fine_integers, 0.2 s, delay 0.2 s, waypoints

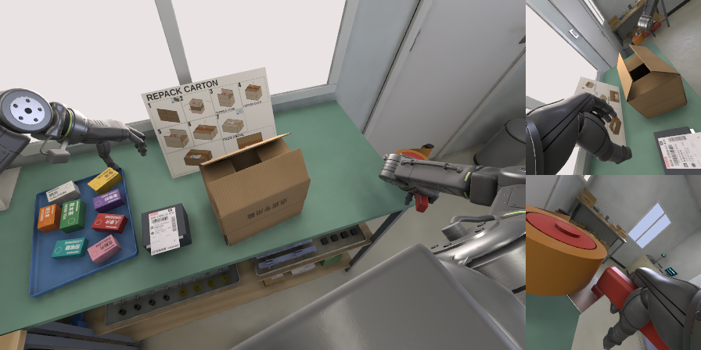R 279 -652 902, -12 -22 -97, -44 -87 25, 12, tips -4 0 103, 16 26 78, 4 23 71, -7 19 67, -16 23 66. L 586 72 1137, 0 0 -100, -29 96 0, 50, tips 13 -8 105, 18 -71 105, 4 -71 105, -10 -71 103, -23 -73 92. Base. Head -26 53. Camera 121 -36 1571, 53 -26 -80, -44 -90 0
27861,-65198,90218,28215,-6720,-912,1151,-410,41,10321,1620,2601,7849,439,2302,7118,-705,1865,6695,-1637,2308,6601,58612,7192,113703,-4542,31075,12,5044,1279,-778,10501,1798,-7075,10548,363,-7088,10500,-1015,-7130,10260,-2304,-7285,9167,0,0,0,-4572,9289

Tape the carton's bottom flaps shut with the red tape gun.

32333,-65169,90218,29704,-3228,-53,905,-568,213,10331,1603,2454,7664,447,2287,6696,-765,1708,5729,-1276,2285,6176,56404,2706,112703,-8527,31111,-1550,6504,1279,222,10401,1798,-8075,10548,363,-8088,10500,-1015,-8130,10260,-2304,-7885,9067,51,37,5,-4570,9288
